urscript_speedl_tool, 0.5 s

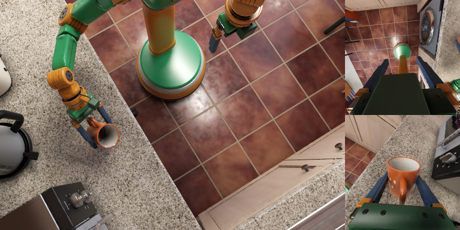R -214 998 86, 36 71 -61, -61 -31 -73, 70. L 136 741 296, 0 100 0, -85 0 -52, 80. Camera 1972, 0 99 15, 100 0 0

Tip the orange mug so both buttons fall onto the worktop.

speedl(in_tool([0.030, 0.038, 0.054, -0.24, -1.05, -0.22]), a=5) # right
rq_move(64) # right
speedl(in_tool([0.001, 0.000, 0.000, 0.00, 0.00, 0.00]), a=5) # left
rq_move(0) # left
